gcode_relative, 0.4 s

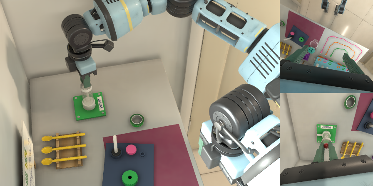R 549 -553 133, 1 1 -100, -6 100 1, 14. L 432 -17 367, 0 0 -100, 0 100 0, 110. Base. Camera 724 257 1087, -25 -57 -78, -91 41 -1

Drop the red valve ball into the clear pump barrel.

T1 G91 G1 X-0.2 Y0.3 Z-5.7 A-0.5 B-0.1 C0.0 S30.3
